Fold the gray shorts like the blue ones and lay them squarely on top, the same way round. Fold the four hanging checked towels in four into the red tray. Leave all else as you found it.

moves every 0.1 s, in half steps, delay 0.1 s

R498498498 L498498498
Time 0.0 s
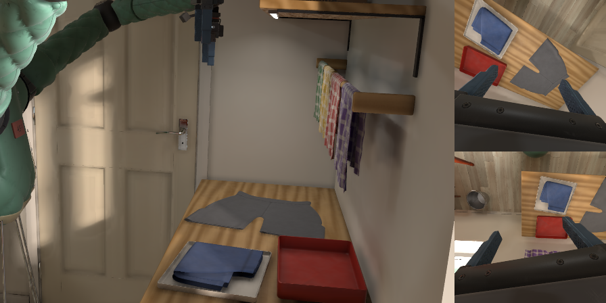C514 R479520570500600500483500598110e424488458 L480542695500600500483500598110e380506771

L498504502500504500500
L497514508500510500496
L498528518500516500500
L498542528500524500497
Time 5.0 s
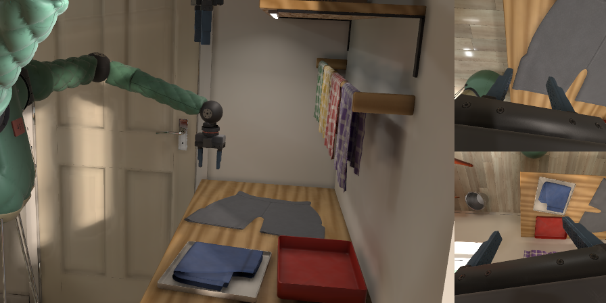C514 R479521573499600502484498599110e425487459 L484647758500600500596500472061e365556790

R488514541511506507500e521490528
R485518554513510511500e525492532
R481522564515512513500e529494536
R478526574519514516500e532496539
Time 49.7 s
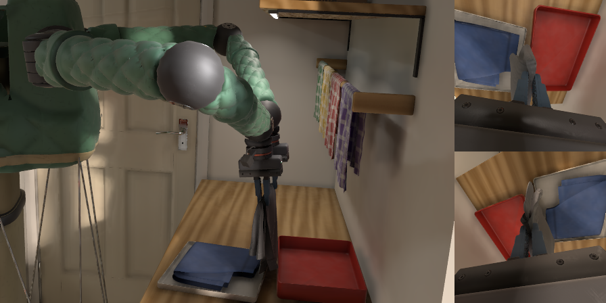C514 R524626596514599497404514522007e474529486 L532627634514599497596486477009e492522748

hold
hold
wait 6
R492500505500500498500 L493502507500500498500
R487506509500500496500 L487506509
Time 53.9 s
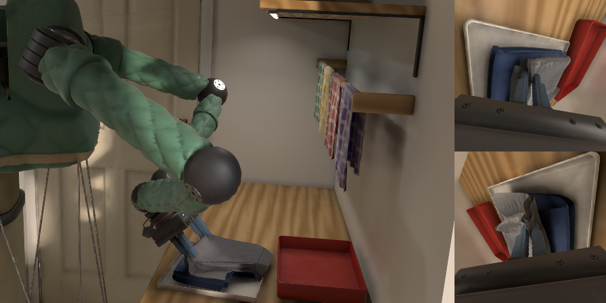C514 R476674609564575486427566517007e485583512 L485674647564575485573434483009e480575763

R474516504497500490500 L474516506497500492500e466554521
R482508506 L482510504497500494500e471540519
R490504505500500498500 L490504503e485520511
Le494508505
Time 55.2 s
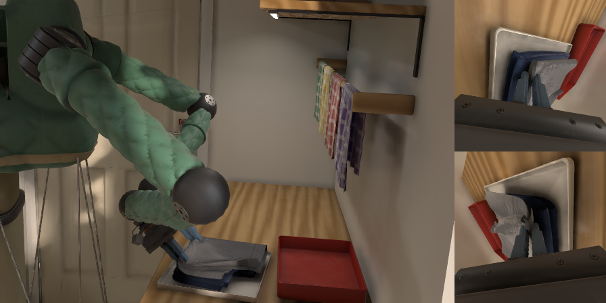C514 R471677611569571486431571514007e481593513 L479677649570570485569429486009e471589768

R497498506500496500500 L491498509502496500500
hold
L496498502500498500500
R498498502
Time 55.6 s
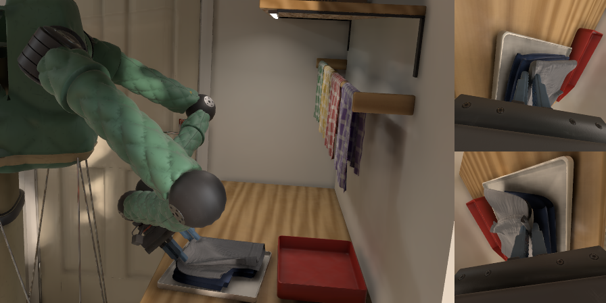C514 R470677612570571488430571513007e480594512 L477678651570570488569429487009e471590768

hold
R498498502500500500506 L498498502500500500510
R500498502 L500498502500500500504
R502496502500498500519 L502496500500500500511
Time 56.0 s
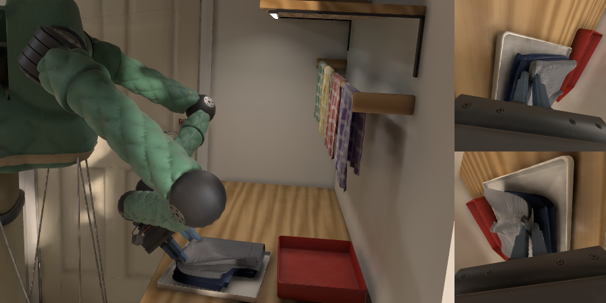C514 R470677612570571488430571513007e480594512 L477678650570570488569429488016e471590768

R504494500 L502494500
R498496500500500500500 L500492500500500500515
R494492501 L494490503
R486488503500500500503 L484486503
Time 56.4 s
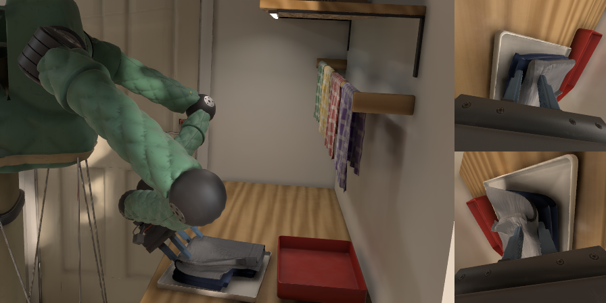C514 R471677612570571488430571512026e480593512 L478677650570570488569429488028e471590768

R474482506 L474482506
R469478509 L468478507500500500504
R470472507 L470474507e500492504
R480468504500500500506 L480470504500500500504e504486504
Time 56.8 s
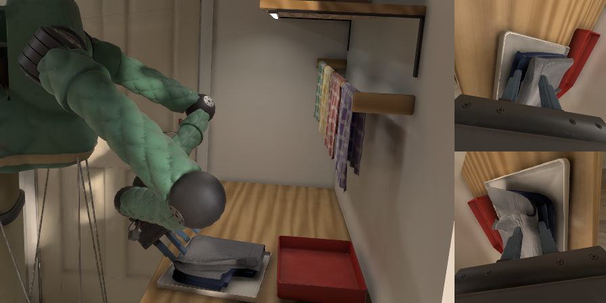C514 R467674612570571488430571512029e479595512 L474674651570571488570429488032e470590769

R486460503 L486460501e506480505
R490450503498500498504e512482501 L490450501500500500504e509476507
R492440503e514478499 L494438503e511468507
R494438503500500500500e510476495 L494438503e511466509
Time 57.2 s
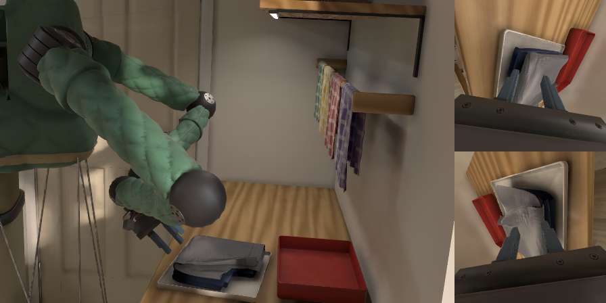C514 R464666613570571488430571512039e480594513 L471666652570571488570429488040e471586770

R496458502 L494458503
hold
hold
hold
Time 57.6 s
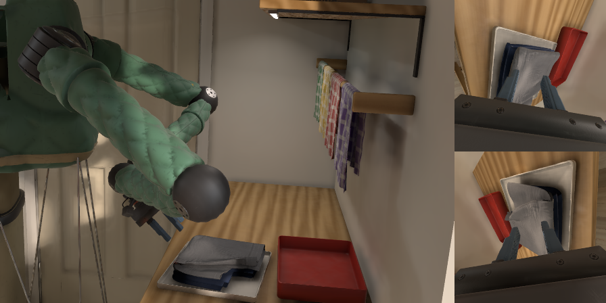C514 R463658613570571488430571512039e481591512 L470658652570571488570429488040e473582771

L498498500
hold
L498498500
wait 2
R510494497500500502503 L510494499500500502500
R526490494501500508505 L526490498501498508504
R543486488501500512500 L544484496501498512500
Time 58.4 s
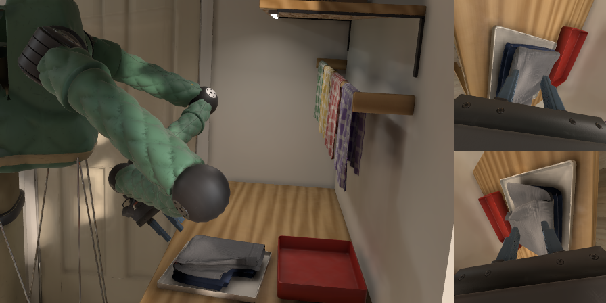C514 R464657613569571488430570512039e481590511 L471657651569571488570430488040e473582771

R557478483503500516505e493424444 L556478495503500516505e517446509
R562470477504498520500e486410435 L564472492504500520500e520434504
R562466475504498522503e478410436 L565470490504500522503e520436500
R560464475504498520500e475418440 L563466488502498520500e518442498
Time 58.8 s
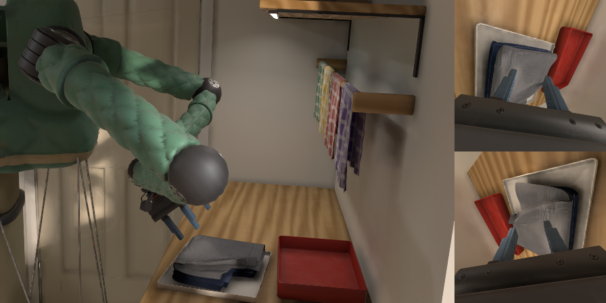C514 R476654609561579490422562513047e479576500 L483654650561579490578438487048e476572772

R560460473503498516500e471424446 L561462489501498516500
R560458471501498512500 L559458487501498512500
R560456471501498510505 L557456485501498510504
R558454469501498508500 L557454483501498508500
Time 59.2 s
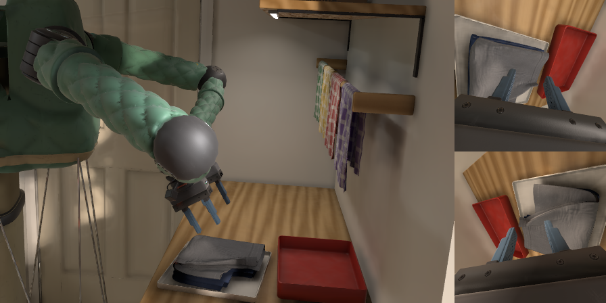C514 R489646603551586492415551513050e473561489 L496647647551586492585449487051e480561771

R557450467501498506500 L555450481501498506500
R555448465501498506500 L554446477503498506500
R551448465501498508504 L550446476503498508504
R547446464501500508500 L546446476501498508500e518462474
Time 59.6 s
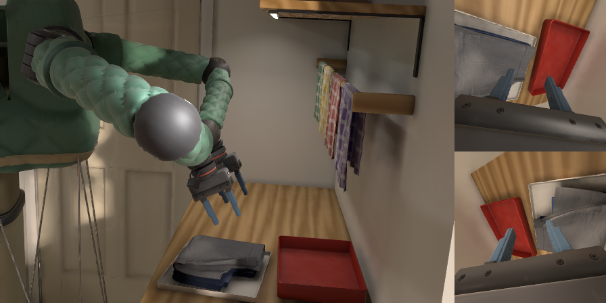C514 R501637596546589494412546512055e465550480 L508637643546589494588454488055e483553767

R539448468501500506500 L536452479501498506500e516464477
R530458475500498504500 L529458483500500504500
R521470484 L517470488500500504500
R509482493500500502500 L508482495
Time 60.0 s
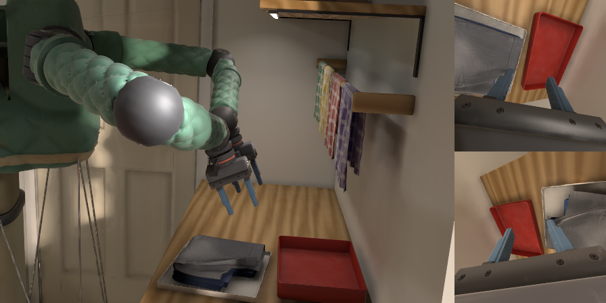C514 R511627588541591495410541512059e458543474 L517627637541591495590458488059e486545762

hold
L498498502
hold
hold
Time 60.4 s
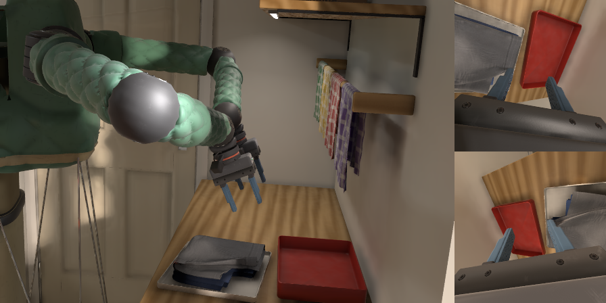C514 R512625587540591495409540512059e457542473 L519625637540591495591459488059e487544761

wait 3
L496498502
hold
hold
R498496500
R502490498500500496500 L500488500500500496500
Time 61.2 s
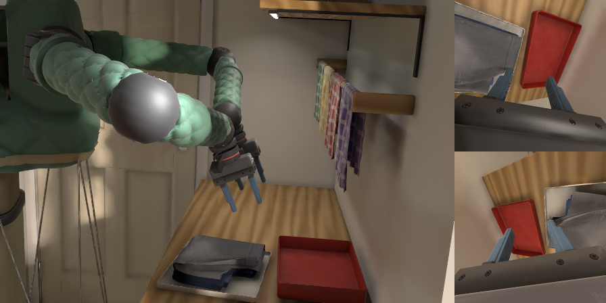C514 R512625587540591495409541512059e457542473 L519625637540591495591459488059e487544761

R508476495499500490500 L506476495499500490500
R515458489498500482500e489486493 L515458489498500482500
R525438484498498474500 L525440482496500474500
R532424479495498468500 L530424479495498468500
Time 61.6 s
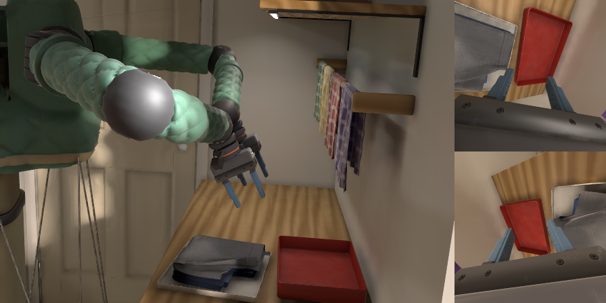C514 R515619585548587494413549511059e454541472 L521620635548587494587451489059e487542761

R536416477495500466500 L534416477497498466500
R538414475497500464500 L536412475497498464500e514462471
R540410474497500462500 L538408473495500462500e512458471
R536410475495498462500 L534412475495500462500
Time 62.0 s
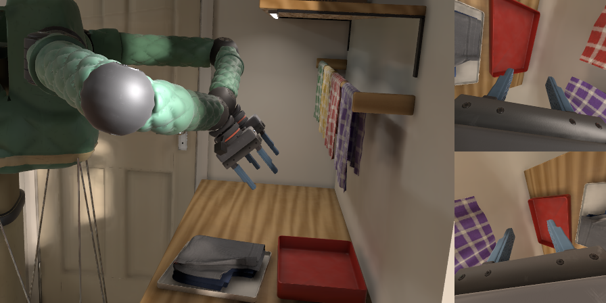C514 R523602580568573493428569509059e447538468 L529602629568573493572431491059e489535757

R538408477495498462500 L536408477497500462500
R536412477495500462500 L532412477497498462500
R536408477497500462500 L534408477495498462500e509470467
R536408475497498462500 L534408475495500462500e507466469
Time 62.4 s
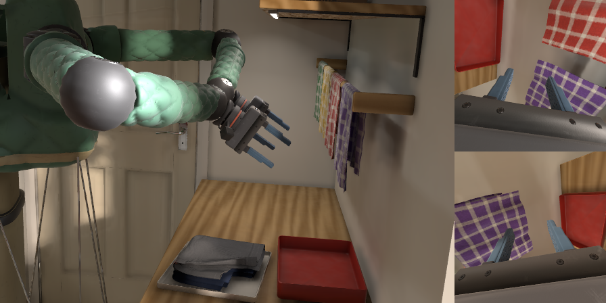C514 R531584574585552491449586506059e440536464 L537584624585551491551414494059e491527752

R534408475497498462500e473496490 L532408475497500462500e507468469
R534408475495500462500 L532408475497498462500e509476463
R534404477495500462500 L532406475495498462500e509474463
R530414479495498464500 L528414477495500464500e507478465
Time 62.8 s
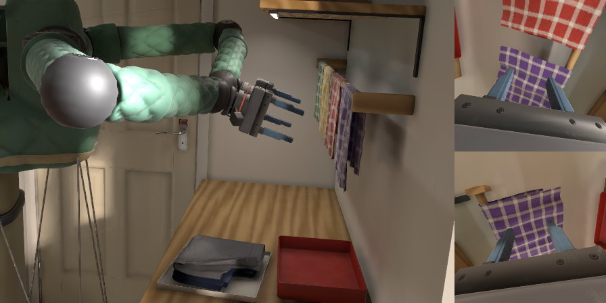C514 R539565568596527490473596503059e433535461 L545565618596526491526404497059e492519746

R528416479497498464500 L527418482497500466500e505478467
R523428482497500470500 L521428484497500470500e505482467
R515446487498500478500 L513444487498500478500e504486476
R507466493499500486500 L507466493499500486500e504496480
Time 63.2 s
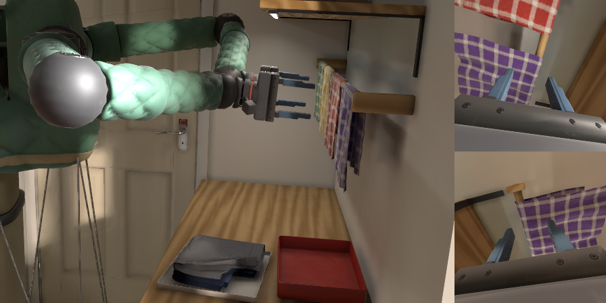C514 R546549564599504491496600500059e430534460 L550549614599504491504400499059e493513741

R502484500 L502484500e503502488
R498492504
hold
R496496502
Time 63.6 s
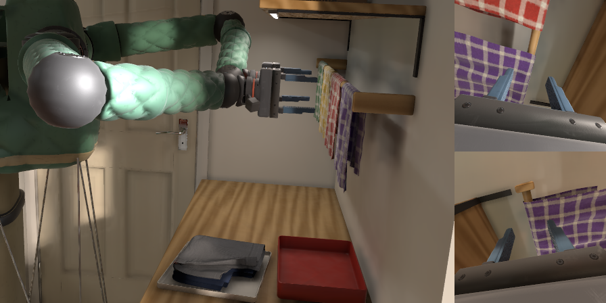C514 R547546563600500491500600500059e429534460 L551547613600500491500400500059e493512740

R502496500500500500497 L502496500
R516496499500500500497 L514498497
R532498497 L532498493500500500494
R546498496500500500496 L547498492e506512481
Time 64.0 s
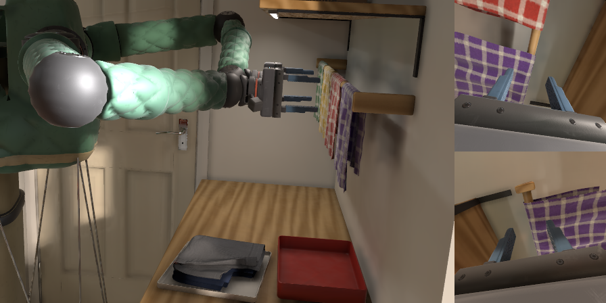C514 R549546563600500491500600500056e430534460 L554547612600500491500400500059e493512739

R554498493500500500490 L554498493498500500488e506510479
R554496493 L554498493e506510479
R550494496 L550496496500500500485
R542494498 L540494499
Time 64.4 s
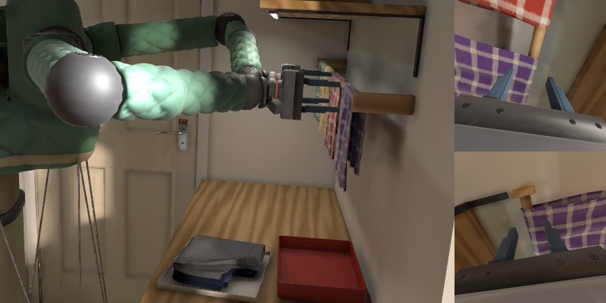C514 R561547561600500491500600500046e435534462 L566547610600500491500400500049e494513737

R534496499 L534494499
R530496499 L530496497
R526496498500500500497 L528496498e506510479
R522496500 L522498500e505506484
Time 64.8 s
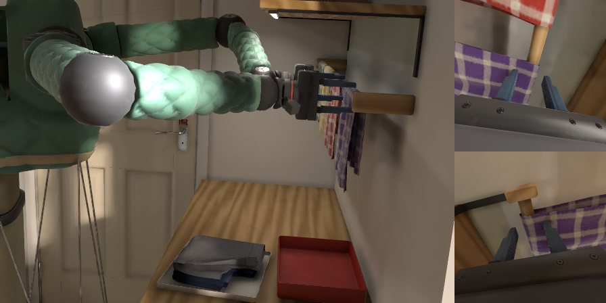C514 R569547560600500491500600500046e439534464 L574547609600500491500400500044e494514735

R516496501 L514496501
R508496501 L508498501
R502494502
L498496502
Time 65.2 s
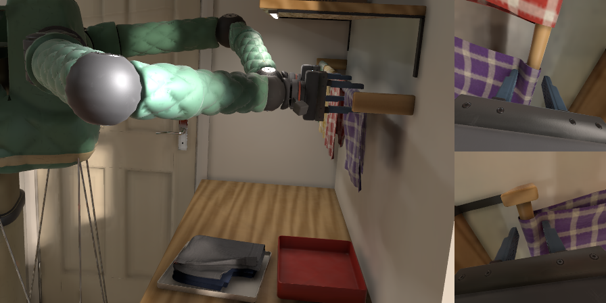C514 R573547560600500491500600500043e442533465 L578547609600500491500400500044e494514734

hold
hold
hold
hold
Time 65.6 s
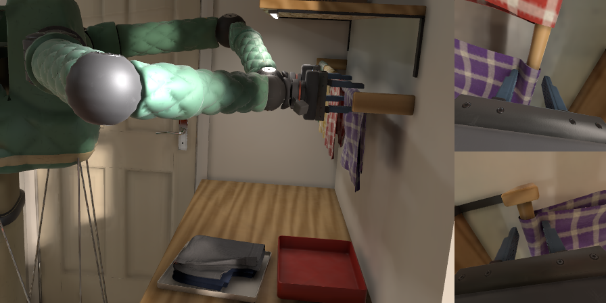C514 R573546560600500491500600500043e442533465 L578547609600500491500400500044e494514734

hold
hold
hold
hold
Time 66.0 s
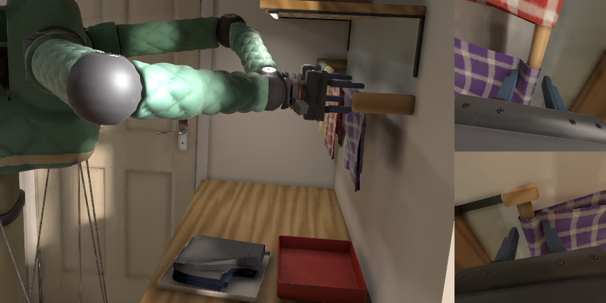C514 R573547560600500491500600500043e442533465 L578547609600500491500400500044e494514734

hold
R496496502498500498497 L496496502500500500497
hold
R496496502500500500497
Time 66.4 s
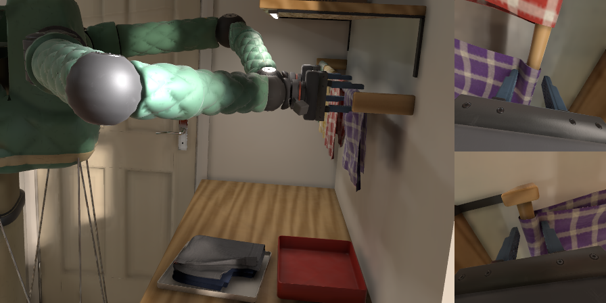C514 R573547560600500491500600500040e442533465 L578547609600500491500400500041e494514734

L496496502500500500497
R496496502500500500497
L496496502500500498497
R498496502500500500497
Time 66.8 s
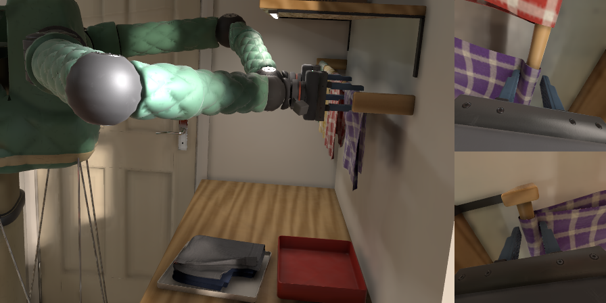C514 R573547560600500491500600500034e442533465 L578547609600500491500400500035e494514734

L496498502500500500497
R496496502500500500497
L496496502500500500497
R496496502500500500497
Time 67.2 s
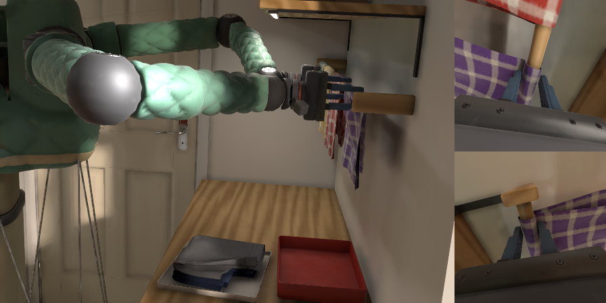C514 R573547560600500491500600500028e442533465 L578547609600500491500400500029e494514734

L496496502500500500497
R496494502500500498497
L496496502500500500497
R496492502500500498497
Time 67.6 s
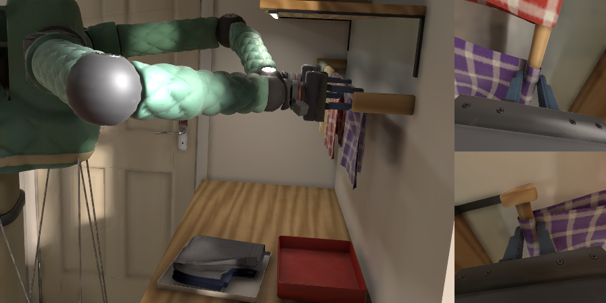C514 R573547560600500491500600500024e442534465 L578547609600500491500400500024e494514734

L496494502498500498497
hold
L496494502500500500500
hold
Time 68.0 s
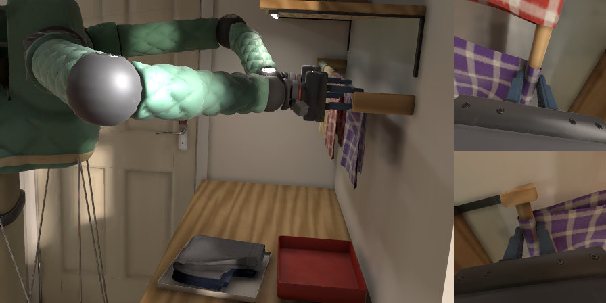C514 R573547560600500491500600500024e442534465 L578547609600500491500400500024e494514734

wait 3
L496492502
hold
hold
R492492503 L492492503
R488492503 L488492503
R486492503 L484492503
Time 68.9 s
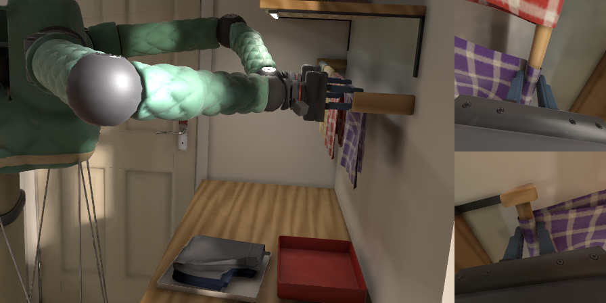C514 R573547560600500491500600500024e441534465 L578547609600501491501400500024e494514734

R482492504 L482492504
R482492504 L482492504
R482492506 L484492503
R486492505 L484492503
